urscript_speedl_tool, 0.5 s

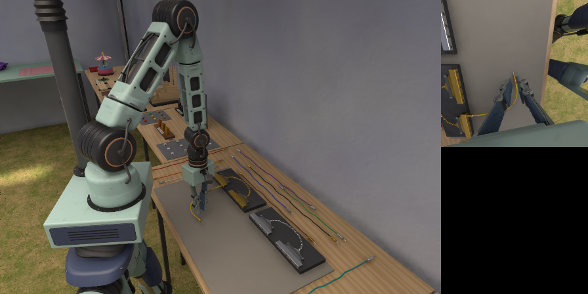R -81 714 881, 0 100 0, -73 -1 -68, 16. Base. Camera 791, -1 47 88, 100 1 0

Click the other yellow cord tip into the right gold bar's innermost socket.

speedl(in_tool([-0.023, -0.003, 0.062, 0.00, 0.00, 0.04]), a=5)
rq_move(225)
set_base([0.000, 0.000, 0.000])
